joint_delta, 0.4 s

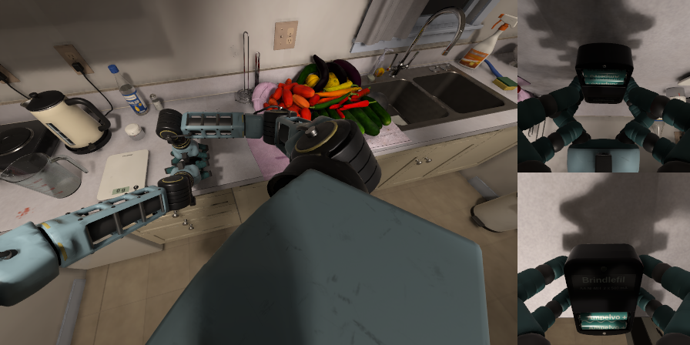R joints 42 44 -50 93 -132 92 -9, 519 -280 61, 13 -12 -98, -71 -70 0, 56, tips 18 -36 120, 19 36 121, -19 36 121, -19 -36 121. L joints 93 -16 -127 79 -147 36 -172, 474 -235 99, 54 -54 -64, 71 71 0, 40, tips 19 28 112, 19 -28 112, -19 -28 112, -19 28 112. Torso joints 839. Camera 90 -63 615, 28 -46 -84, -86 -51 0

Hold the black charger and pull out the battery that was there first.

R500500500500501500500485t500531487i500455474m500455474r500544475 L498492498482511491492501t500501500i500500500m500500500r500500500
